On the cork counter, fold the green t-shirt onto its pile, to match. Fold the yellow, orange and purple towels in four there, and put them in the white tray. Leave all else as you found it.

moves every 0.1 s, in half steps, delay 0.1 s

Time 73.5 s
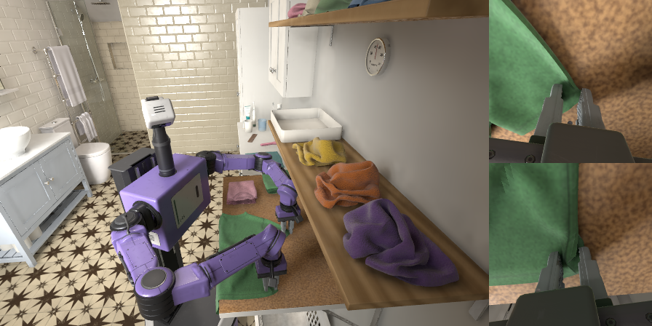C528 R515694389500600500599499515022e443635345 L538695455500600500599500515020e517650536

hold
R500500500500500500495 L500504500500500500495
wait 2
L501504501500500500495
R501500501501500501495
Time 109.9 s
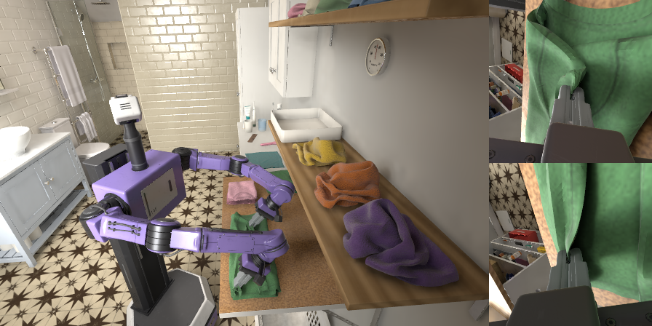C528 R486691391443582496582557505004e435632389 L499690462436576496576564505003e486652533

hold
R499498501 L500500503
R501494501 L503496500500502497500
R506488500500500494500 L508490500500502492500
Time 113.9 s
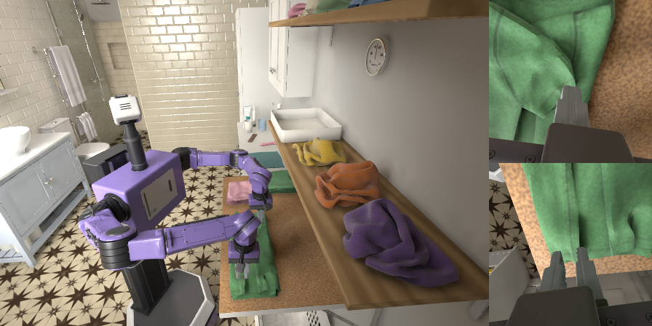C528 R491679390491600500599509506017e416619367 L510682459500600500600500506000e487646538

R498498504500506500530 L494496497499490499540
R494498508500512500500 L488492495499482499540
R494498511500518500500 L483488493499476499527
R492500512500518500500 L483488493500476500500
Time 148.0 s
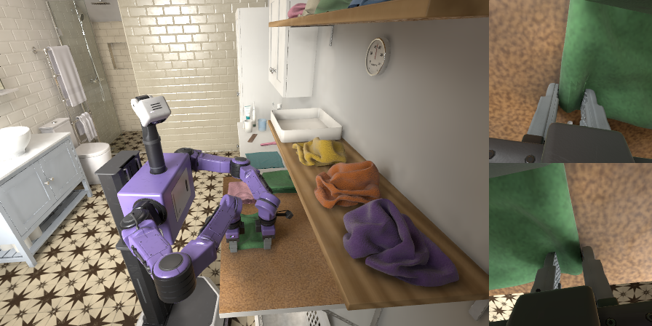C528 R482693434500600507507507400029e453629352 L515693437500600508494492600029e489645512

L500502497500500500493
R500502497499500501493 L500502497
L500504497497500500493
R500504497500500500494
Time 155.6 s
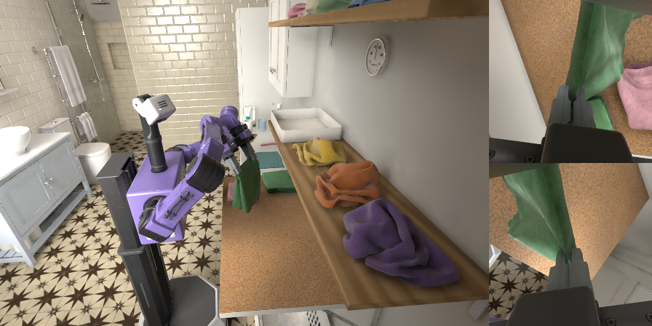C528 R488628476548585477576447463005e474587408 L503629507548585477424553537006e452634584

B500500580
B500500577
B500500571
B500500563
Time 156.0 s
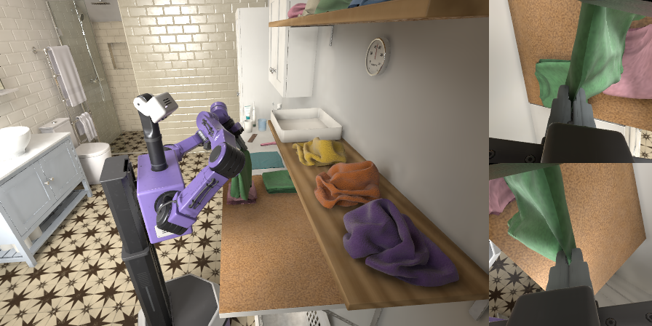C528 R485629495552585487582447479005e484587423 L493628528552584487418554520006e432634592

B500500553
L500500497 B500500542
R500500497 B500500529
B500500515
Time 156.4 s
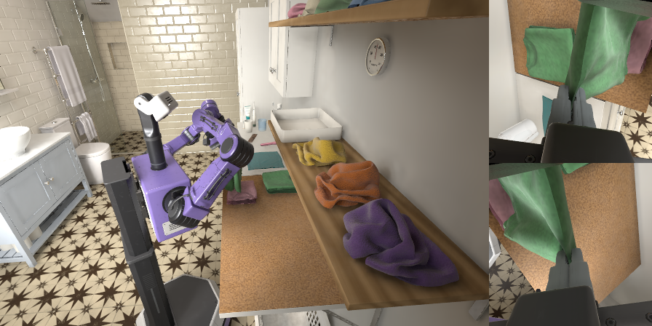C528 R479629510553585496584447494005e491587439 L482628543554584496416554506006e410634597

R502500496 L503500497
hold
L503500497499500501500
hold
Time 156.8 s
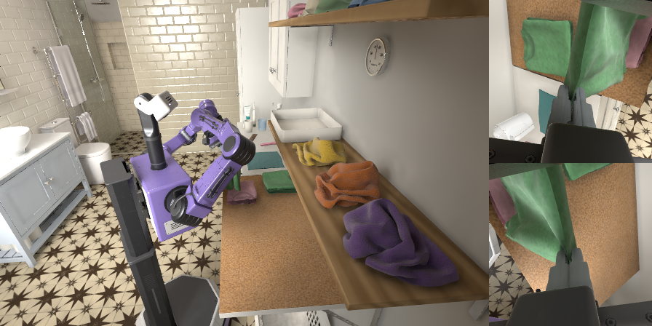C528 R479629511553585497584447495005e491587440 L481628544554584497416554505006e409634597

hold
L499500501500500500500
hold
hold
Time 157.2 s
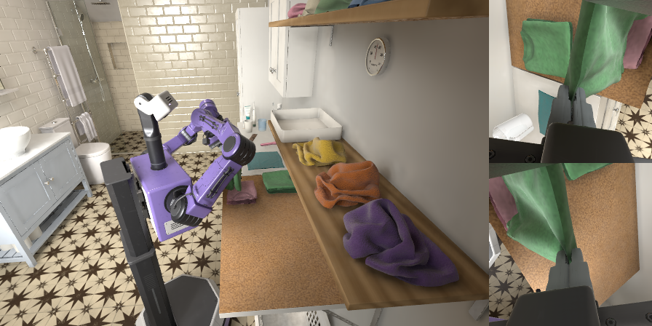C528 R479629511553585497584447495005e491587439 L481629544553585497416553505006e410634596

hold
hold
hold
hold
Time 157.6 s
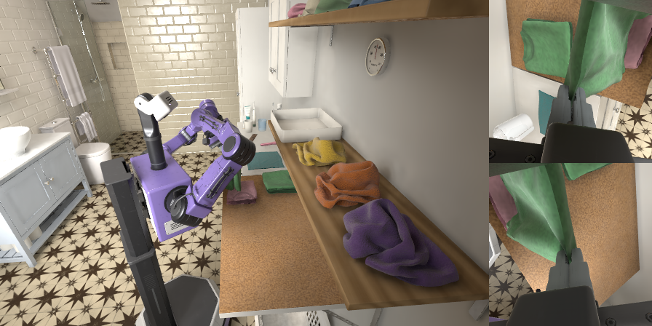C528 R479629511553585497584447495005e491587439 L481629544553585497416553505006e410634596

hold
hold
hold
hold
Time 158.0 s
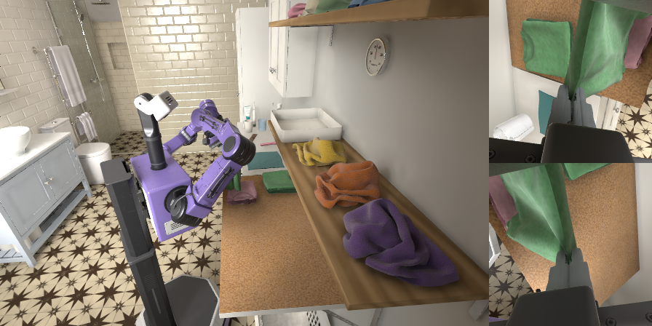C528 R479629511553585497584447495005e491587439 L481629544553585497416553505006e410634596

R510500505499500496500 L508500506499498496500
R522500512499498490500 L518502511500498492500
R537502520499496484500 L532502520499496484500
R545504526498494480500 L540504526498494480500
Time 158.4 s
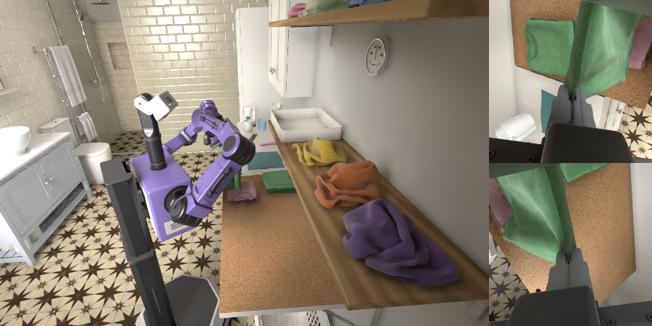C528 R481629512556583497583444495005e491587440 L483629545556583497417556505006e409635597

R552504528498494477500 L545504529498494477500e490530507
R554504530500494476500e506510516 L547504531500492476500e484524509
R554502530501494475500 L547502531499492474500e478516512
R554502530501492475500e507510510 L545502529499492474500e477516510
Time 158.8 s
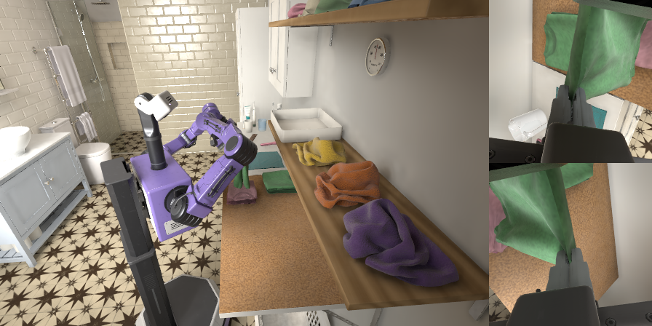C528 R492629518568573499573432499005e493589444 L492630551568573499427568501006e407640598

R554502530501492475500e516522518 L545502529499494474500e477514510
R554504530500492476500e515520516 L545504529501494475500e480514507
R554504530500492476500e513520515 L547504531501494475500e484522506
R554504530501492475500 L547502531501492475500e491528502
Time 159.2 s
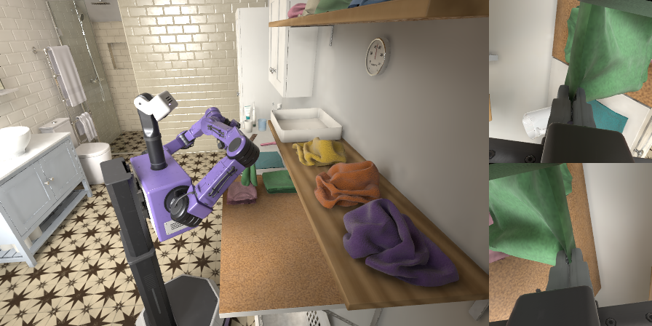C528 R501630523578562502562422502005e495593447 L500630557578562502438578499006e404643599

R554502530501492475500 L545502529501492475500e493526501
R554504527501494475500 L547502528501494475500e487518504
R553506523501496472500 L547506522501496472500
R550508517503496470500 L546508518500496470500
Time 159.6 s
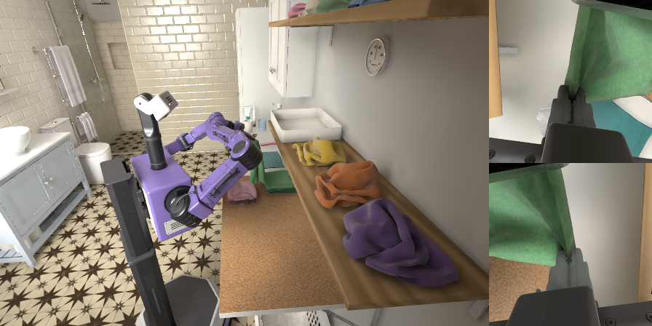C528 R510631528585552505552414503005e498596449 L508631561585552505448586497006e403646600

R547510514502496469500e518534505 L545512514500496470500
R549510512503496470500 L545510511503496470500
R549510512503498470500 L546510512503498470500
R549510512503498470500 L546510512503498470500e499534493
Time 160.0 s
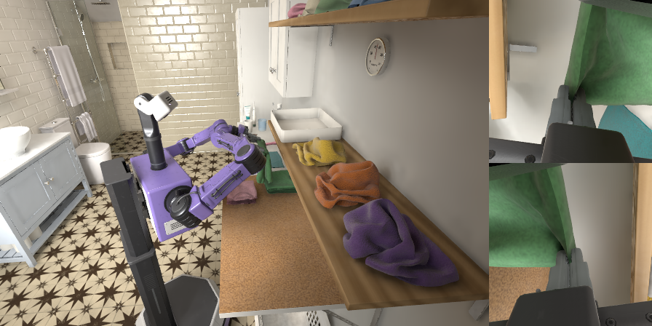C528 R518633530593535507535406503005e501602450 L516633564593536508464593497006e403653599

R549510512502498469500 L545510514502498469500e497526494
R549510512503496470500 L545510514502498469500e500530492
R552510510503496473500 L549510512503498470500
R556510509503496476500e519534497 L555510510503498476500
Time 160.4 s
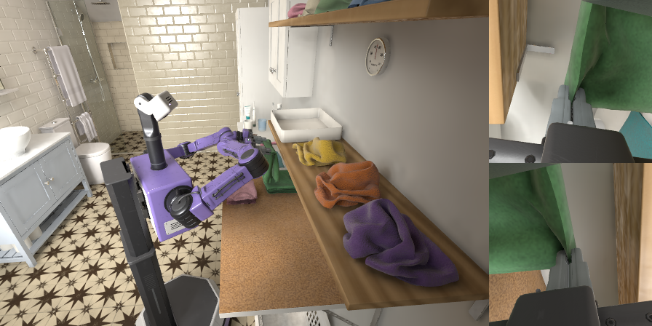C528 R529634533598516509516401501005e504608451 L525635567598516509484599498006e403660597

R562510509501498480500e517530495 L561508507502496482500
R567508509501498486500e515526492 L565508506502498485500
R573506507502498487500e512518489 L569508505501498486500
R575508505501498489500e511516488 L570508507502498487500
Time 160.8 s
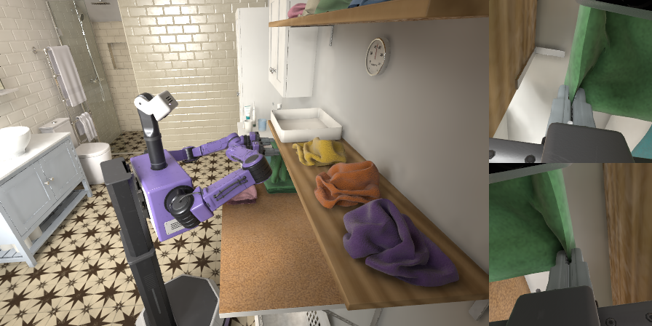C528 R540636535599506510506400500005e507613450 L537636568599506511494600499006e411665591

R575506505501496489500e508510490 L570506507501498489500
R573506507e506510495 L572506508500498492500
R573502507500498494500 L573502507
R575502505 L573500507
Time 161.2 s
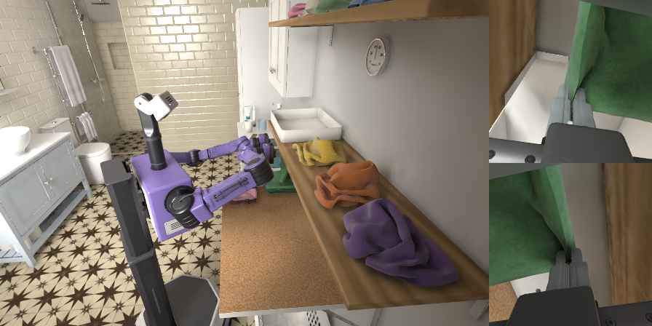C528 R554637536599500512500400500005e508615449 L550637569599501512499600500006e420666585

R576500507 L575500505
R575502505 L573502507
R565500506 L563500505
R549502504e503510503 L548498505
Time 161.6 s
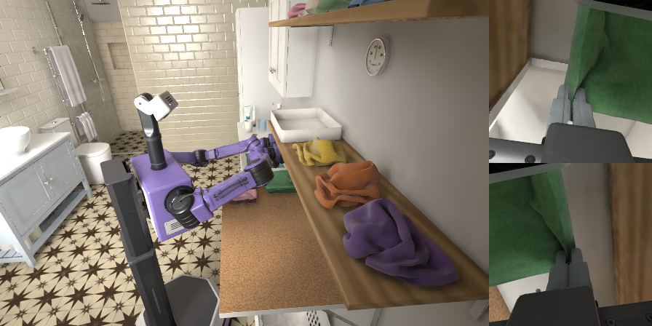C528 R567638537599499511499400500005e508616450 L563638570599501512500600500006e429662578

R528500501 L527498503
R511498501 L511496503
hold
hold
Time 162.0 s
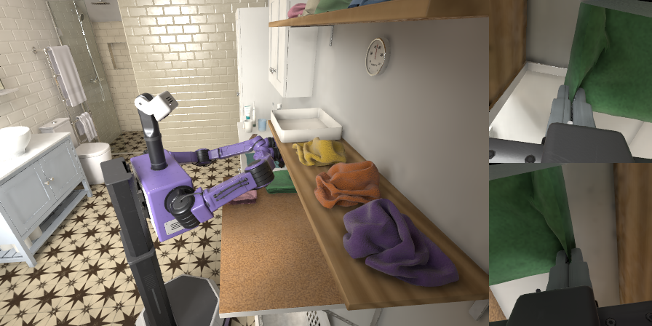C528 R571638538599500512500400500005e509617450 L567638571599501512500600500006e432660575

hold
hold
hold
hold
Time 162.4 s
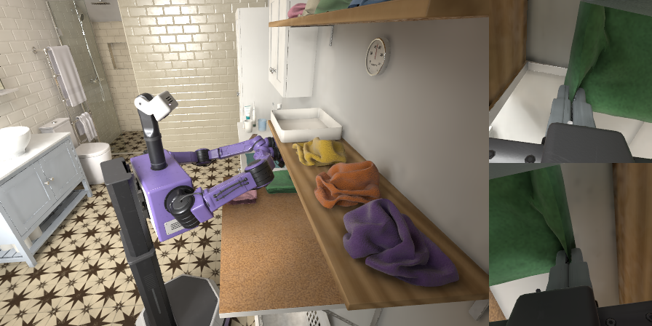C528 R571638538599500512500400500005e508616450 L567638571599501512499600500006e432660575

hold
hold
hold
hold
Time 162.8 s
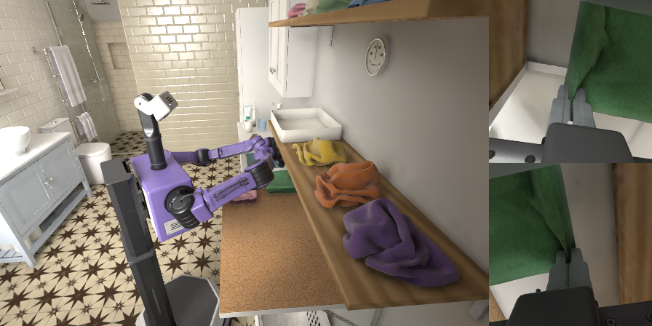C528 R571638538599500512500400500005e508616450 L567638571599501512499600500006e432660575

hold
hold
hold
hold
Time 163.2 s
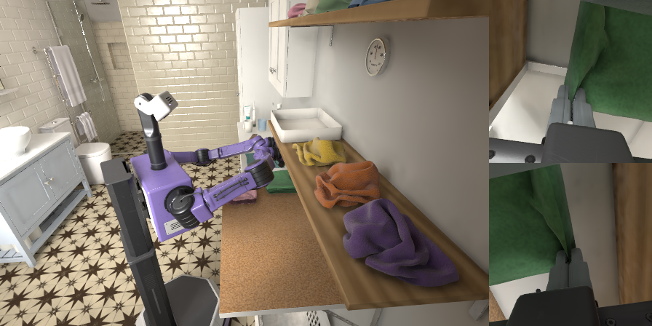C528 R571638538599500512500400500005e508616450 L567638571599501512499600500006e432660575

hold
hold
hold
hold
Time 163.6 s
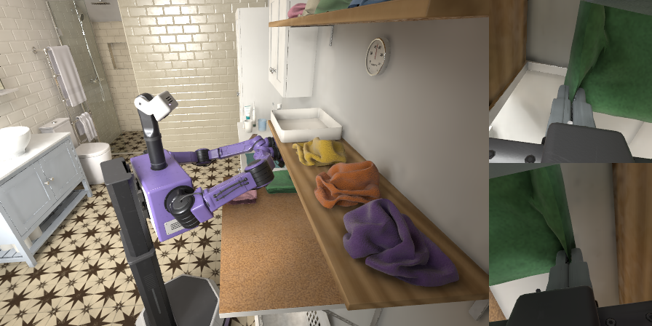C528 R571638538599500512500400500005e508616450 L567638571599501512499600500006e432660575

hold
hold
R506504500 L507502499501500499500
R514510501501500501500 L514508501
R520518501 L520516501
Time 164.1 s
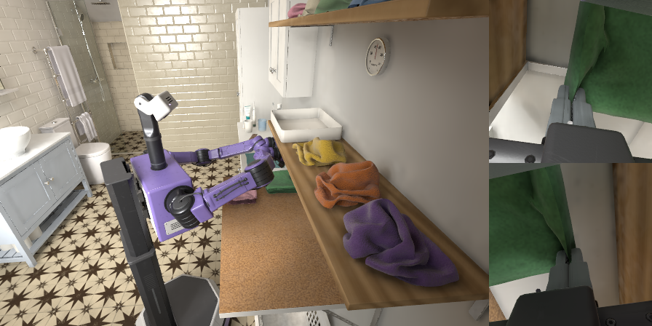C528 R571638538599500512500400500005e508617450 L567638571599500512500600500006e432660575

R517524501 L517524501
R504530499500500503500 L504530499499500501500
R489534497498500504500 L490532498500500503500
R475530496500500506500 L475528496500500506500
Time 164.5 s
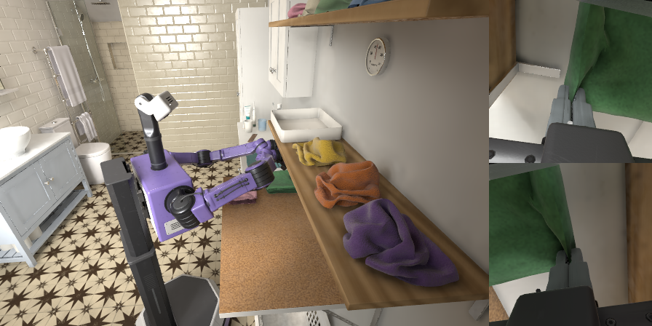C528 R574642538599501512501400500005e509618451 L570643571599501512499600500006e434661572

R466524495500500506500 L466522495500500506500
R462518497498500507500 L462520497498500507500
R462518497498500507500e503504494 L462520497498500507500
R465520497500500508500e504508496 L465520497500500508500
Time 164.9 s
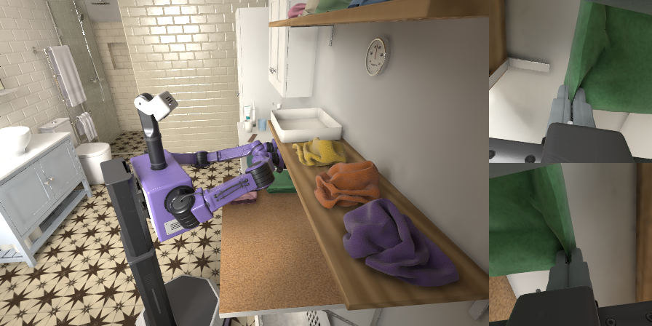C528 R567647537599506512506400501005e509619450 L563647570599505512495600499006e428665577

R466524495501502510500 L466522495500502508500
R469524496499502511500 L470522497498500510500
R471524494498500510500 L470524497498500510500
R470524497498500510500 L472526496499500511500
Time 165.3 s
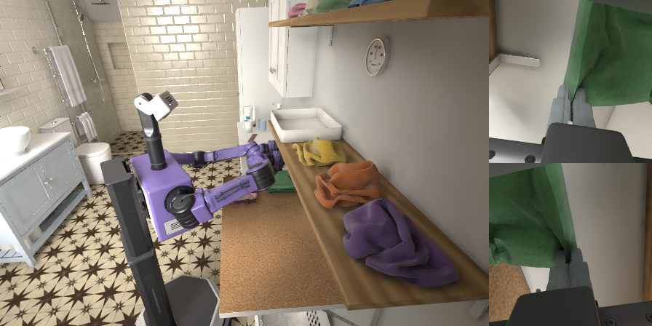C528 R562651536599511512511401501005e510620450 L558651570599511512490599499006e425666580

R472524496499500511500 L469526496499500511500
R470526497498500513500 L471524494499500511500
R469524496498500513500 L470524497499500511500
R469524496498500513500 L473524497498500513500
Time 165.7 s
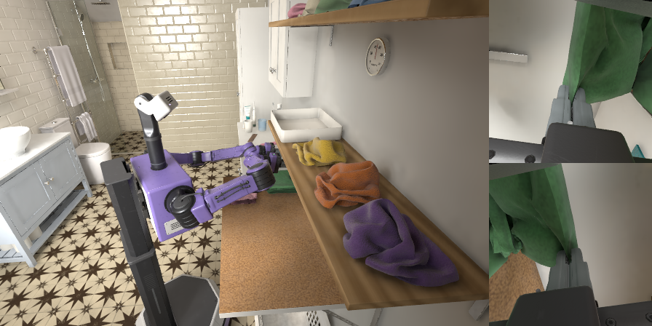C528 R557655536598518512518402502005e510620450 L553655569598517512483598498006e421667583

R472524496498500513500e503508497 L472524496498500513500
R473524497498500513500e504512499 L472524496498500513500
R473524497498500513500e503508500 L472524496498500513500
R472522496499502514500e501504501 L472524499498500513500
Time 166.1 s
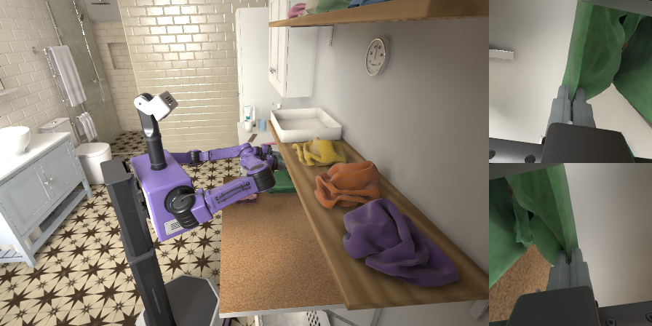C528 R552660535596526512526403503005e510621449 L548660568596525512476597497006e418667586

R470524497499502514500 L472524499499502514500
R470524497499500514500 L470524497499502514500
R473524497498500513500 L472522496499500514500
R475522496499500514500 L475522496498500515500
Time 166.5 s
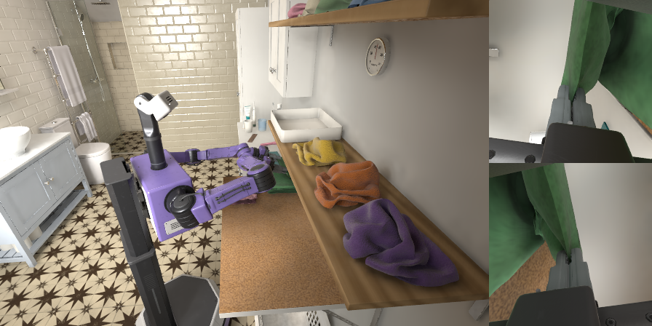C528 R546664534594534511533406504005e510621449 L543664568594532511468595497006e414666589

R473522497498500515504 L475520496498500515500
R473520497498500515500 L476522497498500515504
R473522497498500515500 L473522497498500515500
R475522496498500515500 L475522499498500515500
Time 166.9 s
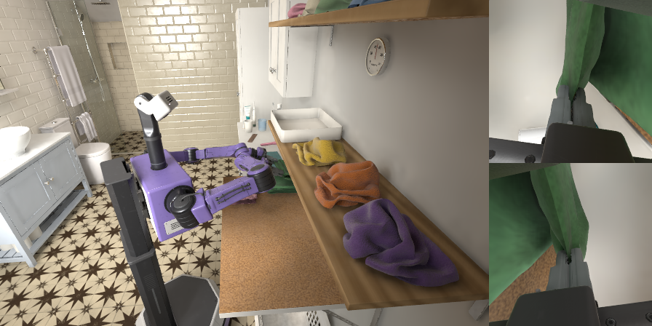C528 R542668534590542511542409505005e511621449 L538668567591541511460591495006e412665591

R475522496498500515500 L476520497499500517500
R476520497498500515500e503508497 L476520497499500517500
R475520499499500517500e503510497 L475520496499500517500
R476520497499500517500 L473522497496500517500
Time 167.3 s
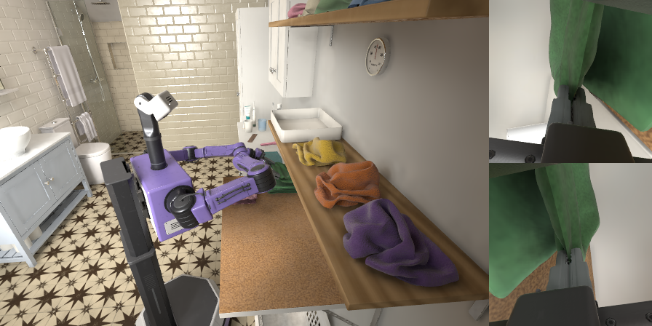C528 R537672533586550510550414506005e511622449 L534672567586549510451587495006e411663592

R475520496498500515500 L473520497498500515500
R475518496498500515500 L473518497498500515500
R472518496498500515500 L473518497499500517500
R473518497499500517500 L475518496498500518500
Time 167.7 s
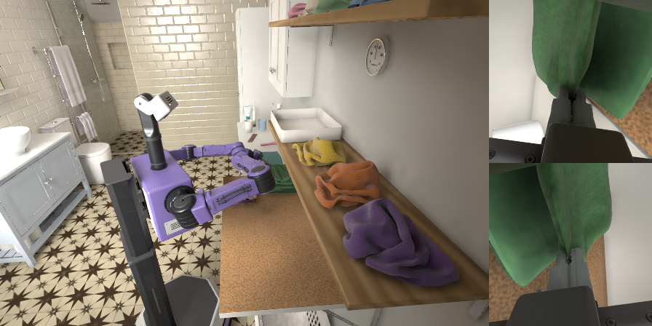C528 R533675533581558510558419507005e511623449 L529675566581557510443582493006e409661594

R473520497499500517500 L475520496498500518500
R475520496499500517500 L475518496498500515500
R475518496498500515500e503508497 L475516496498500515500
R478514496498500515500e503508497 L479514497499500514500
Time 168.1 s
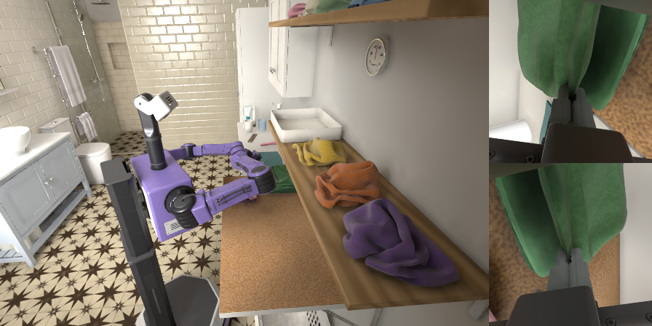C528 R528679532573567509567426508005e511623449 L524679565575566509434575492006e408659595

R485510498e503508497 L485512498498500513500
R490506498498500507500 L490508498
hold
L497500500500500503500
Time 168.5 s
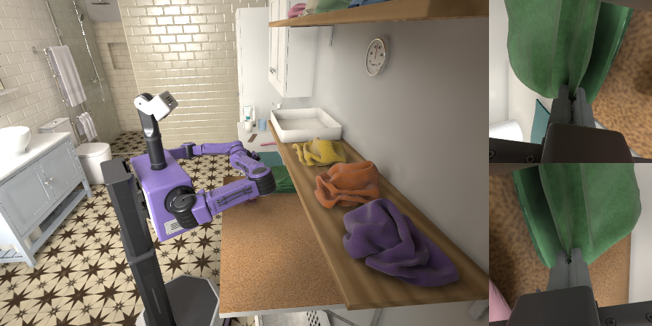C528 R526681532570571508570429508005e511624449 L522681565571570508431571492006e408658595

R500500500
hold
R500500500500500500518 L500500500500500500516
R500500500
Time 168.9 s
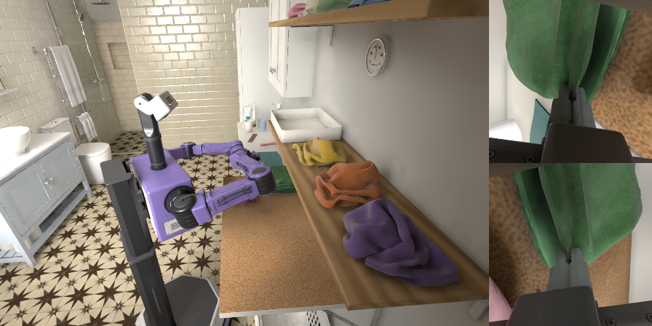C528 R525681532570571508570429508016e511624449 L522681565570571508430571492022e408658595

R500500500501502499500
R500500500 L499498499501500501500
R497498500 L496498498
R487496498 L487494498
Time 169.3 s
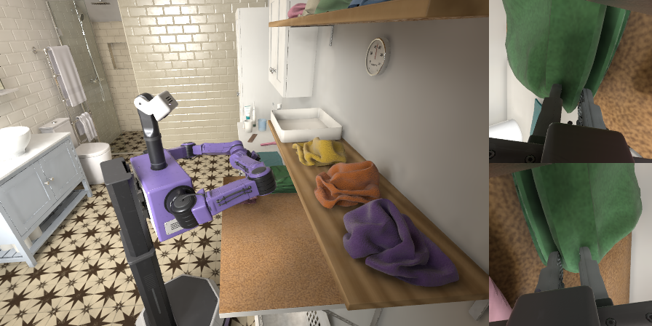C528 R525681532570570508570429507023e511624449 L521681565570571508430571492022e408658595

R479492497 L479492497
R469488496 L470486497
R463482495 L465482497
R458474495e493478504 L458474495
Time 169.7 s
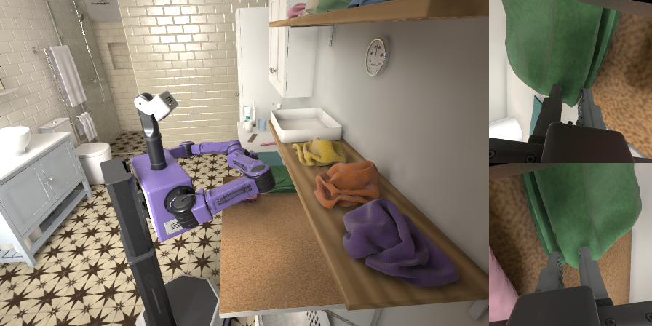C528 R521679531570570508570429507023e510621450 L517678565570571509430571492022e405657597

R455468495 L456468493
R468474497 L466476495
hold
hold
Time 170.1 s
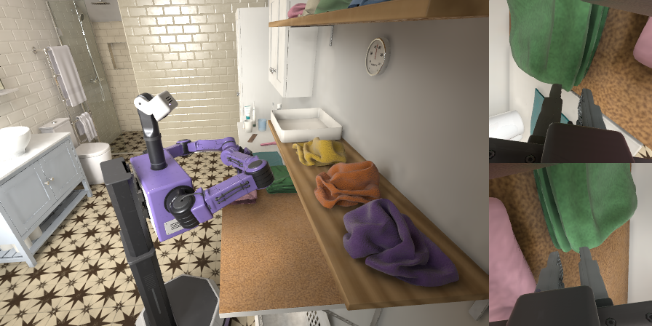C528 R515674530571570508570429507023e509618451 L511674564570571509430571492022e401655599

L503500500
hold
hold
hold
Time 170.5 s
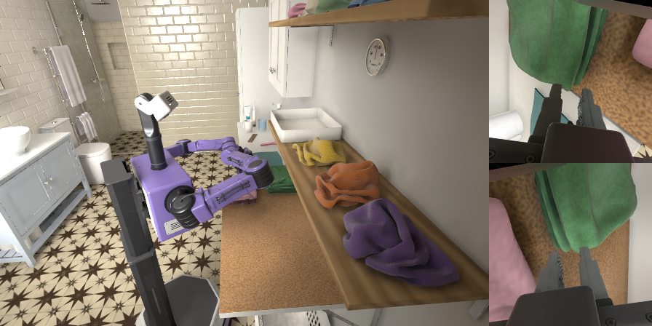C528 R515674530571570508570429507023e509618451 L511674564570571508429570492022e401655599

R499498499
hold
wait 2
R493490495503506506540 L496492501493492504540
R486482488507512510540 L493484504486484505540
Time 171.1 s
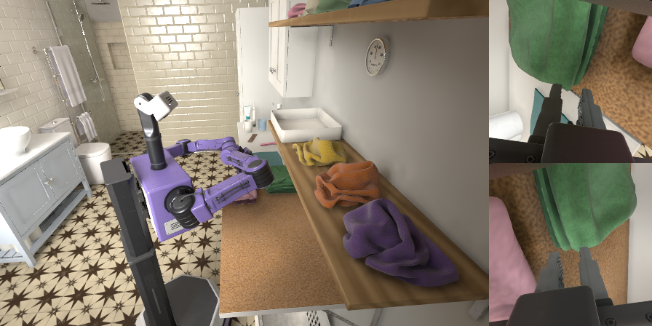C528 R514674530570571508571430507023e509617451 L511674564569571509429570491043e401654599

R484474482509516513540 L490478504481478509540
R483476481511516512540 L490480504481478509532
R485476484511516512540 L491480502481478509500
R485476484509516513540e499486484 L491480502481480509500
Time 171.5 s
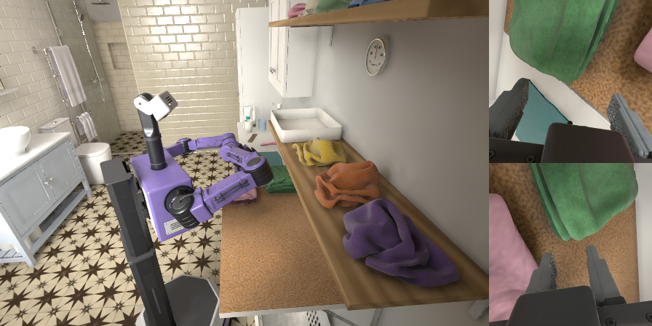C528 R512670527566575506575434497053e508614448 L509671564565575509428565476094e402653599

R485476484509516513532 L490480504481480509500
R485476484509516513500 L490480504483480508500
R484476485511516512500 L491480502483478508500
R484474485509516513500 L491480502483478508500
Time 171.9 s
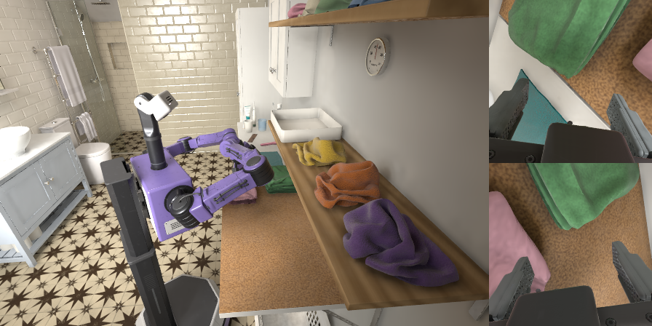C528 R509666525560580505579441486094e508611445 L507667565560579508429558459094e404650599

R485476484509516513500 L491480502481480509500
R490478482508516512500 L490480501481480509500
R490480482508514512500 L490478501482480510500
R490480482509514513500 L490480504484480509500
